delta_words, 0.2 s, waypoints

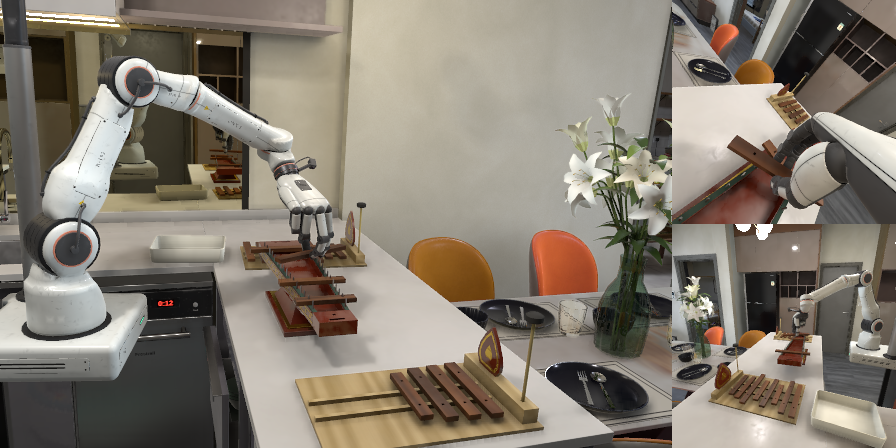R -42 407 1370, 3 100 -3, 64 -4 -77, 19, tips 22 46 176, 34 86 178, 9 87 178, -14 61 79, -31 59 72. Base. Camera 589, 1 24 97, 100 -5 0

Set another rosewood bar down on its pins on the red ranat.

R left 20 down 5 away 53 cw 8 tipleft 1 close 15t502525492i497487496m499488495r500500500l501500500 B500500500
